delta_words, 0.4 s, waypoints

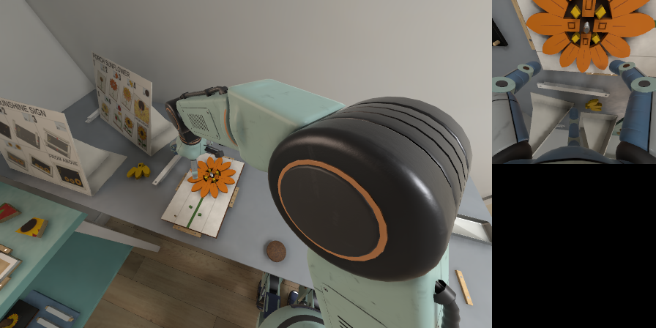R -190 481 349, -24 95 18, -73 -5 -69, 113, tips 0 -63 146, 58 33 147, -55 32 147. Base. Camera 574, 0 83 56, 100 0 0

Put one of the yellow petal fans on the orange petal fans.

R right 105 up 22 away 11 tipaway 14 close 6t500500501i496498500m502499500 B500500500
